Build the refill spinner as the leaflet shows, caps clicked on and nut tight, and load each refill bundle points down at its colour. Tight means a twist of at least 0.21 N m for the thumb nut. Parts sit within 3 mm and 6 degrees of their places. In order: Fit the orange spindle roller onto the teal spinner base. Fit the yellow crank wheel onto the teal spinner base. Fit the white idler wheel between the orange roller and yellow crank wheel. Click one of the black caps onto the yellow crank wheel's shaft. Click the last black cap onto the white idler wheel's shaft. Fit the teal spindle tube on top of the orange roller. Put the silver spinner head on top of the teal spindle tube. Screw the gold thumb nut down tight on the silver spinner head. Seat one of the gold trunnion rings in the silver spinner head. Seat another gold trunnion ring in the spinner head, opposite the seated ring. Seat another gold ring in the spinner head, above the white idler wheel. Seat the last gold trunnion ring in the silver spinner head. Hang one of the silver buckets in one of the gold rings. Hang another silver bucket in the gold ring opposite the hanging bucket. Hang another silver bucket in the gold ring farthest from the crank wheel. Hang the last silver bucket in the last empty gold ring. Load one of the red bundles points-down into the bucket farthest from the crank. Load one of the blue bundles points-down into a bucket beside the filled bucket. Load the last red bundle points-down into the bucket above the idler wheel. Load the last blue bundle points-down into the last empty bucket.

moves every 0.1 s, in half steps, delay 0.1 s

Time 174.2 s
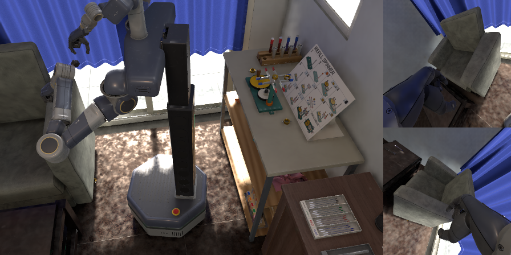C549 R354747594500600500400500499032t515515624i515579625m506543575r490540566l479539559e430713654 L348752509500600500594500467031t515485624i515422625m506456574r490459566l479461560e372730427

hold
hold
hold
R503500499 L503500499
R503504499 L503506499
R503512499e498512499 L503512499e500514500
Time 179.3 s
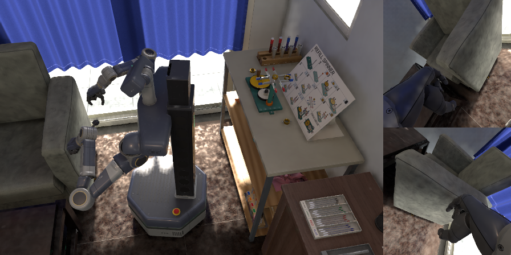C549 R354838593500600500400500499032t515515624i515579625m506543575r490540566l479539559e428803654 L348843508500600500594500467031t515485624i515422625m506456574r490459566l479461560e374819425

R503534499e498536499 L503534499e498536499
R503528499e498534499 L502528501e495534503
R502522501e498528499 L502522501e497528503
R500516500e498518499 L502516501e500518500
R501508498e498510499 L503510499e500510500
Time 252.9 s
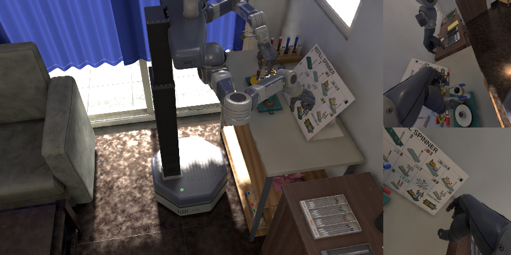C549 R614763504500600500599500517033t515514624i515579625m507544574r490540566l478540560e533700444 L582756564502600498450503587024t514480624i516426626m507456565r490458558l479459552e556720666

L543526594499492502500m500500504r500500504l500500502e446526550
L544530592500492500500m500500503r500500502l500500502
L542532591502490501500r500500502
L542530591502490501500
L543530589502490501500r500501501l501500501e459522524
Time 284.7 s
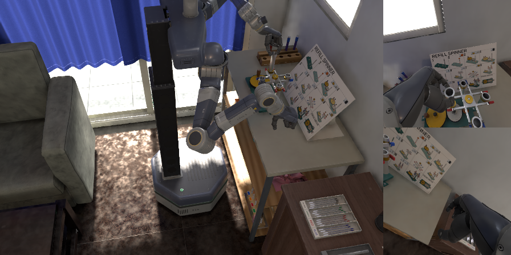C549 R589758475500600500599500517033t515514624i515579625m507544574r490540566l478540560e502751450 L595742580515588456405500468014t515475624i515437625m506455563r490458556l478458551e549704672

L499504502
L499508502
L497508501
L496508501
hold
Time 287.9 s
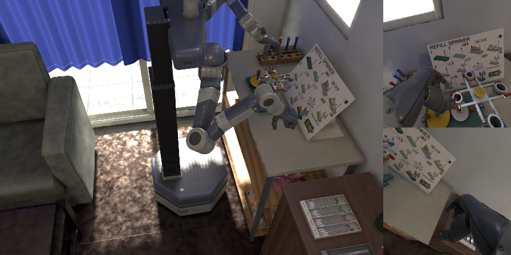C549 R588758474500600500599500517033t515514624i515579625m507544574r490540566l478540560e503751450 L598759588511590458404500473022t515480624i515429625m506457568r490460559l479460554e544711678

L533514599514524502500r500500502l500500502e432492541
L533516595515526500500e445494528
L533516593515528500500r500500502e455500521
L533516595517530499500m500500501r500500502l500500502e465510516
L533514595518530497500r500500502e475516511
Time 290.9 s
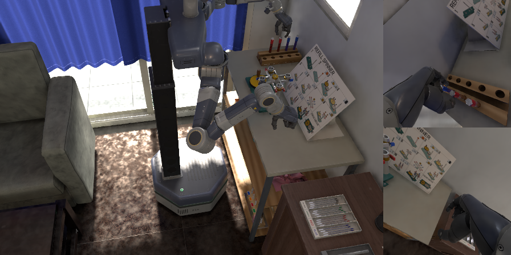C549 R588757475500600500599500517033t515514624i515579625m507544574r490540566l478540560e502751450 L628778674500600500414500552021t515479624i515428625m507457574r490460566l479461560e530727686

L499532497e503508497
L499532497t500496500i500505500e501510496
L498520499t500497500i500505500
L498510499t500497500i500505500
Lt500497500i500506500
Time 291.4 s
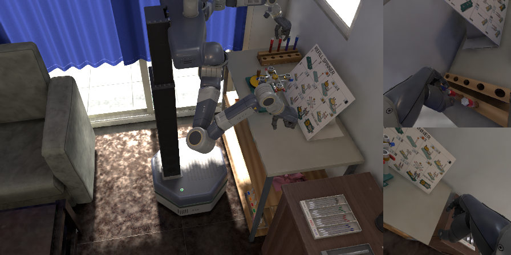C549 R589757475500600500599500517033t515514624i515579625m507544574r490540566l478540560e502751450 L628785674500600500414500552013t515474624i515435626m507457574r490460566l479461560e530730685

Lt500496500i501506500
Li501506500
Lt500496500i501506500
Lt500501500i500503500
Lt500496499i500505498m500500499r500500499l500500499
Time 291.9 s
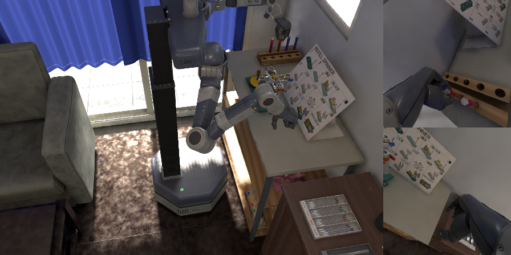C549 R588757475500600500599500517033t515514624i515579625m507544574r490540566l478540560e502751450 L628785673500600500414500552006t515470624i516442626m507457574r490460566l479461560e530730685

Lt500491497i501508496m500500497r500500497l500500497
L498496499t501487497i502510496
L498480499m500500497r500500497l501500497
L496458499m500500497r500500497l501499498
L493438489i501511496m500500497l501499498
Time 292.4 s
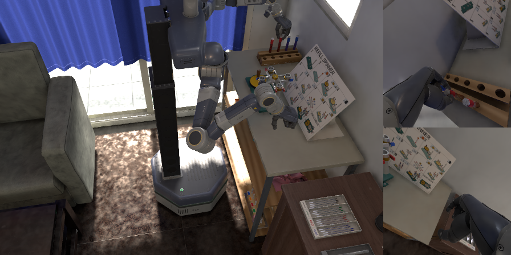C549 R589757475500600500599500517033t515514624i515579625m507544574r490540566l478540560e502751450 L628783673500600500414500552004t515469624i516443625m507457571r490460563l479460557e530729685

L492426474t501490497m500500497r500500497l500500498e495458509
L486436445e493462508
L480452418m500500497r500499497l500500498e494470506
L478460407e494472504
L476464404t502490497m500500497r500499498l500499498e499468502
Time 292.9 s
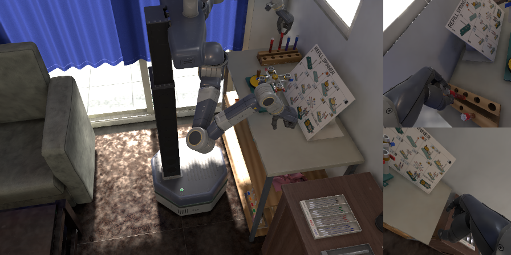C549 R588758475500600500599500517033t515514624i515579625m507544574r490540566l478540560e502751450 L625766659500600500414500552004t515469624i516443625m507456566r490459558l479460553e528720688

L476464404e509466497
L478462405m500499498r499499499e513464494
L478462405e518460489
L476462404
L476462404m500499499r500499499l500499499
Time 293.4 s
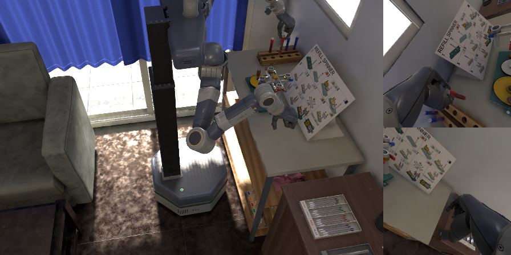C549 R588758475500600500599500517033t515514624i515579625m507544574r490540566l478540560e502751450 L619756632500600500414500552005t515469624i516443625m507455564r490458557l478459552e529710687

L476462406
L478462407e534456471
L478462405e542472467
L476462404e547490465
L476462406e547482458
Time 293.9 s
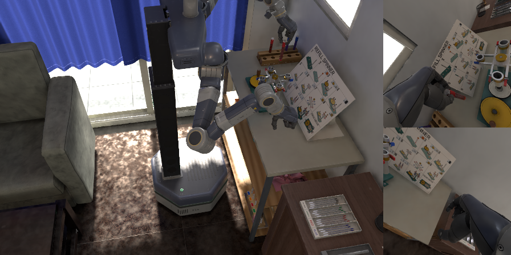C549 R588757475500600500599500517033t515514624i515579625m507544574r490540566l478540560e502751450 L613746606500600500414500552006t515469624i516443625m507455563r490458556l478458551e538700680

L477462409e543464453
L476462406e542462446
L476462406e549480440
L478462407e549492438
L478464407e547490431
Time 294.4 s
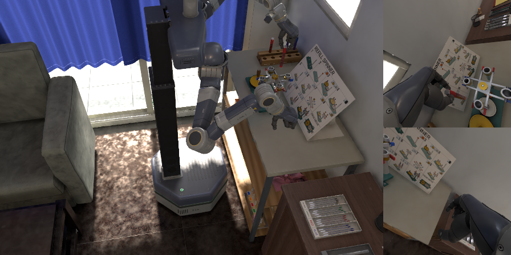C549 R588758474500600500599500517033t515514624i515579625m507544574r490540566l478540560e502751450 L607735579500600500414500552006t515469624i516443625m507455563r490458556l478458551e551693666

L478462407e548498423
L476462406e543498419
L476468410e540504416
L479490422e532510426
L482518438
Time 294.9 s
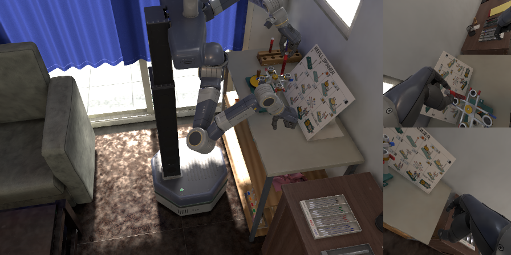C549 R589758474500600500599500517033t515514624i515579625m507544574r490540566l478540560e502751450 L602726553500600500414500552006t515469624i516443625m507455563r490458556l478458551e564692645

L490532467
L494534492
L497522503
L497508503
hold
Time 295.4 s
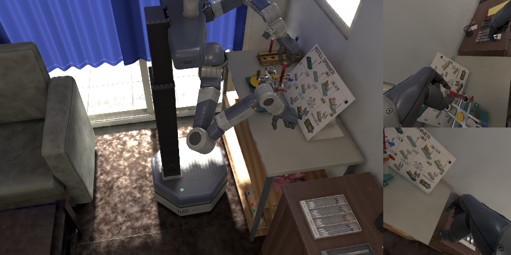C549 R589758475500600500599500517033t515514624i515579625m507544574r490540566l478540560e502751450 L600734546500600500414500552006t515469624i516443625m507455563r490458556l478458551e567695638

hold
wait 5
L497498503
hold
hold
L497498503
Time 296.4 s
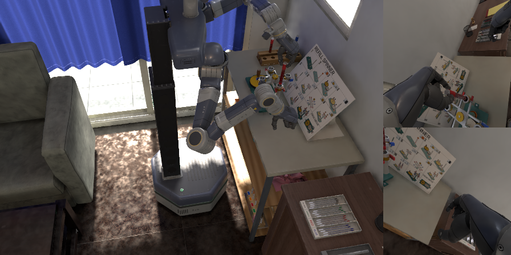C549 R588758474500600500599500517033t515514624i515579625m507544574r490540566l478540560e502751450 L600734546500600500414500552006t515469624i516443625m507455563r490458556l478458551e567696638

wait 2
L497502503
L497504503
L497506503
L497508501
L497508501
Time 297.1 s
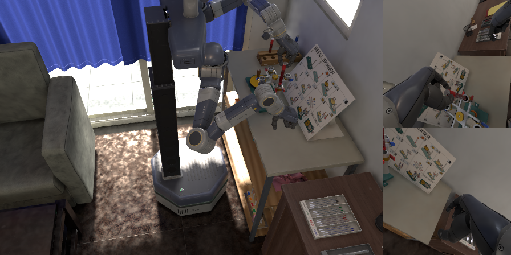C549 R589758474500600500599500517033t515514624i515579625m507544574r490540566l478540560e502751450 L600735547500600500414500552006t515469624i516443625m507455563r490458556l478458551e567696638

L496506501
hold
L497500503
hold
Lt500489497i502510497r500499500
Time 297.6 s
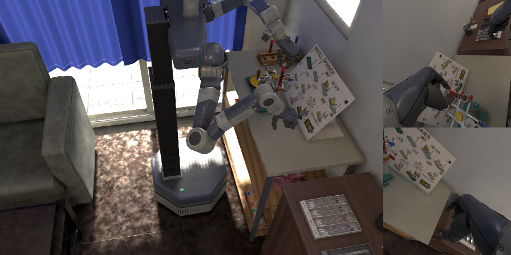C549 R588758474500600500599500517033t515514624i515579625m507544574r490540566l478540560e502751450 L600736547500600500414500552006t515469624i516443625m507455563r490458556l478458551e567697638

hold
hold
L497506501
L497516501e501502498
L497528501e502508501
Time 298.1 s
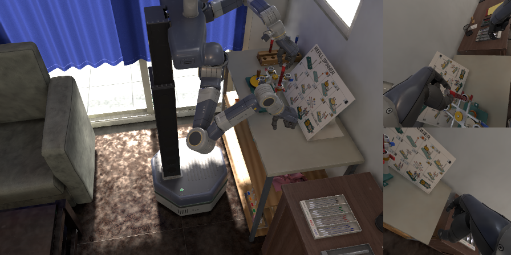C549 R588758474500600500599500517033t515514624i515579625m507544574r490540566l478540560e502751450 L600737547500600500414500552005t514469624i517443626m507455563r490457556l478458551e567697638

L497538501e504516501
L497548501e504520499
L499554502t502490497
L497556501
L497554501
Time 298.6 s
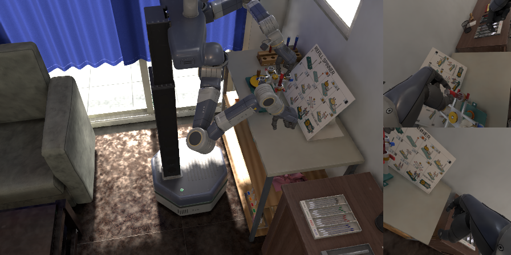C549 R588758474500600500599500517033t515514624i515579625m507544574r490540566l478540560e502751450 L600747546500600500414500552005t514469624i517443626m507455563r490457556l478458551e568702639

L498544499500500500500
L498532499
L497516501
hold
hold
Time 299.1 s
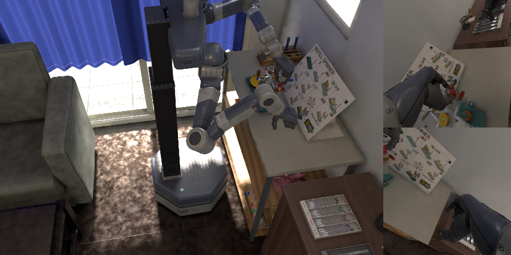C549 R589758474500600500599500517033t515514624i515579625m507544574r490540566l478540560e502751450 L600759546500600500414500552005t515469624i517442626m507455563r490457556l478458551e569708639

Lt502492498i501508497
Lt501497499i500503499
Lt500501500i500499500
Lt500502500i500498500
Lt500503500i500497500
Lt500504500i500496500
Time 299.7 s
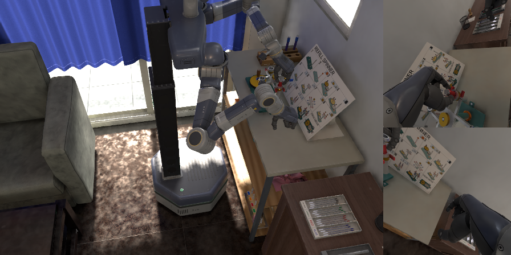C549 R589758474500600500599500517033t515514624i515579625m507544574r490540566l478540560e502751450 L600759546500600500414500552008t515470624i516441626m507455563r490457556l478458551e569708639

Lt500509500i499488500m500502503r500502503l500502504
Lt500506501i499490500m500501504r500501503l500501503
Lt501503501m499501508r500502506l501502506
Lm499501507l500500503
Lm500500506l500500503
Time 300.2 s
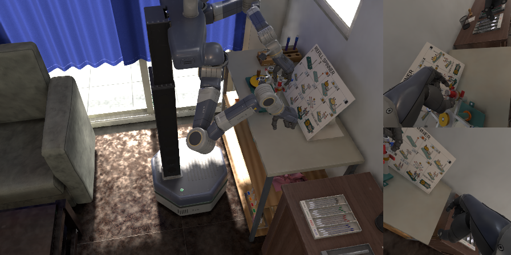C549 R588758474500600500599500517033t515514624i515579625m507544574r490540566l478540560e502751450 L600759546500600500414500552021t515478625i515429626m507456567r490458560l478460555e569708639

Lm500500502r500500502l500500502
L497496501m500500502r500500502
L497494501r500500502
L497492501r500500502l501500501
L497478503e498482499
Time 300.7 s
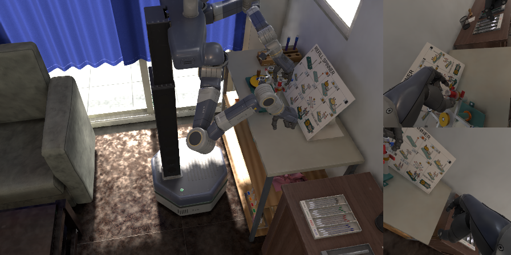C549 R589758474500600500599500517033t515514624i515579625m507544574r490540566l478540560e502751450 L600759546500600500414500552020t515478625i515429626m506457573r490459564l478460558e569708639

L499462508l500501501
L507460530500498500500l500501501
L514470555
L521490578500498500500e477504566
L526510595500498500500e470514574
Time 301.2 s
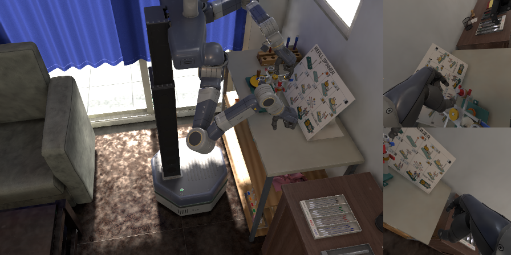C549 R588758474500600501599500517033t515514624i515579625m507544574r490540566l478540560e502751450 L602751552500600500414499551020t515478625i515429626m506457574r490459566l479461560e567704644

L529522600500496500500e463516576
L527522599500496500500
L528520597500496500500
L528520597500496500500e458524560
L529522600500496500500e455520555
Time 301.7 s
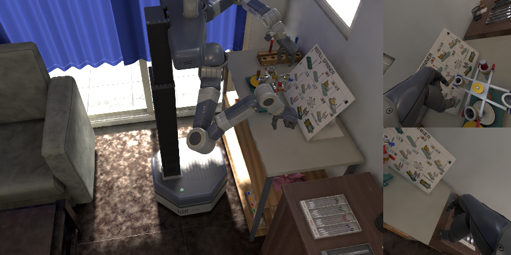C549 R589757474500600500599500517033t515514624i515579625m507544574r490540566l478540560e503751450 L610756579500600500412500548020t515478625i515429626m506457574r490459566l479461560e556709665

L529522600500496500500e454524550
L529522600500496500500e457526543
L528520597500496500500e459524537
L527522599500496500500e463518530
L529522600501494498500
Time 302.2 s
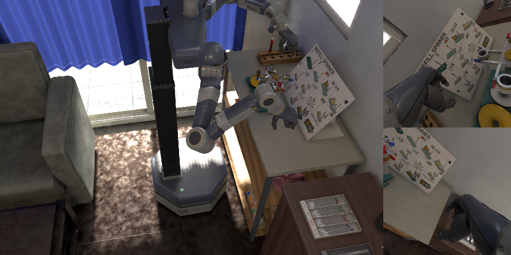C549 R588758475500600500599500517033t515514624i515579625m507544574r490540566l478540560e502751451 L619762606499600500411499545020t515478625i515429626m506457574r490459566l479461560e544716678

L529520600
L528520597500496500500
L528522597500496500500e482522509
L528522597500496500500e487514506
L529520598500496500500
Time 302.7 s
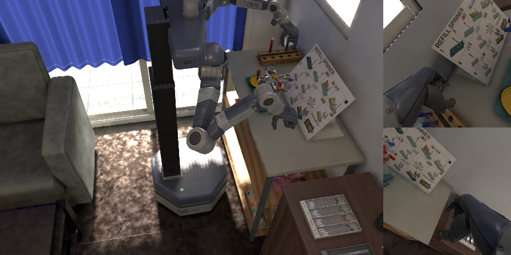C549 R588757475500600500599500517033t515514624i515579625m507544574r490540566l478540560e502751450 L627769634500600500409500541020t515478625i515429626m506457574r490459566l479461560e536722683

L528520597500496500500
L528520597501496498500
L528522597503496499500e511512491
L528520591502496501500e519506485
L525516579e523506482
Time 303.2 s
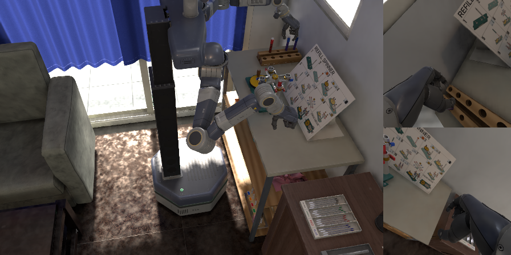C549 R588757475500600500599500517033t515514624i515579625m507544574r490540566l478540560e502751450 L636775661499600500407500538020t515478625i515429626m506457574r490459566l479461560e536727682

L516514562501498498500e521504486
L511508544
L505502523
hold
hold
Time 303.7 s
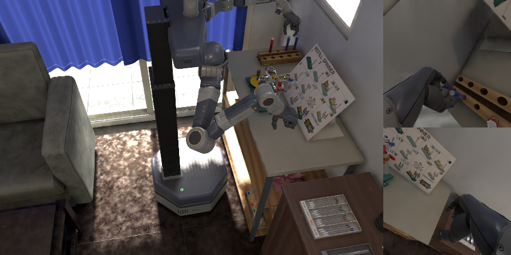C549 R588757475500600500599500517033t515514624i515579625m507544574r490540566l478540560e502751451 L640778676500600500407500536020t515478625i515429626m506457574r490459566l479461560e540728679

hold
hold
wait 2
L499500497
hold
hold
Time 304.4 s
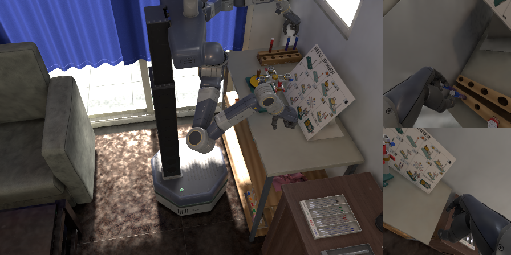C549 R588757475500600500599500517033t515514624i515579625m507544574r490540566l478540560e502751451 L640778676500600500407500536020t515478625i515429626m506457574r490459566l479461560e540728679

L498498499
hold
L498500499t500494500i500505500
L498514499
L498530499t500494500i500506500
L498530499t500494500i500506500
L496522499t500495500i500506500
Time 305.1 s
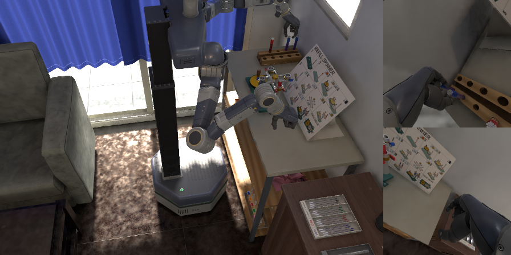C549 R588757475500600500599500517033t515514624i515579625m507544574r490540566l478540560e502751451 L641783676500600500407500536011t515472625i516434626m506457574r490459566l479461560e541730678

L496510499t499494500i500506500
L498502499500500500500t499494500i500506500
L498498499t500498499i500503499
Lt501494497i501507497m500500499r500500499l500500499
Lt502489496i502511496m500500497r500500497l501500497
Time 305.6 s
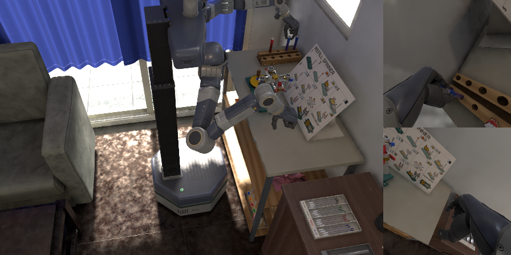C549 R588757475500600500599500517033t515514624i515579625m507544574r490540566l478540560e502751451 L641785676500600500407500536005t515468625i515439626m506457574r490459566l479461560e541732678

Lt502487496i502511496
Lm500500497r500500497l501499497
Lm500500497r500500497l501499497
L498496499m500500497
L498478499m500500497r500500497l500500498
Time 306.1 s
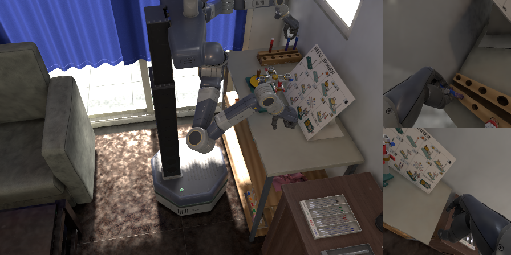C549 R588757475500600500599500517033t515514624i515579625m507544574r490540566l478540560e502751451 L641785676500600500407500536003t515467624i516440625m506457569r490459561l479460555e541732678

L496458499
L488438492m500500497r500499497l500500498
L476428482e483464522
L453438462m500500497l500499498e460466533
L432458443r499499498
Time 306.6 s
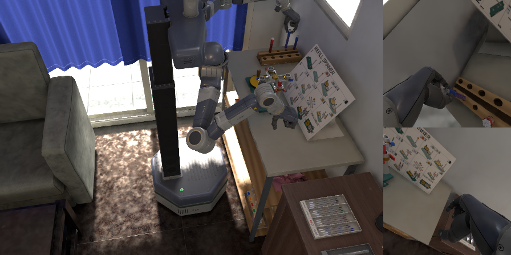C549 R589758475500600500599500517033t515514624i515579625m507544574r490540566l478540560e502751451 L637771673500600500407500536003t515467624i516440625m506456565r490459557l479460553e538726681

L422468435
L422468435m500499499r499499499l500499499
L423468433e446480523
L423470433e450476520
L425468434e462476513
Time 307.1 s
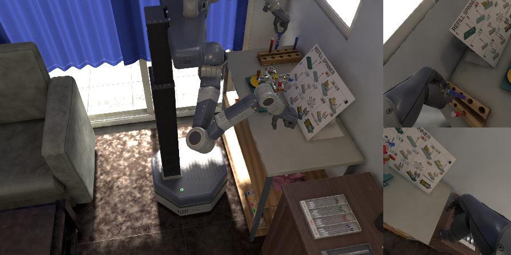C549 R588757475500600500599500517033t515514624i515579625m507544574r490540566l478540560e502751450 L619763656500600500407500536004t515467624i516440625m506456563r490458556l478459551e521721690

L426468430e467474510
L431466427
L434466424500500500500
L440466420
L447466416e516464495
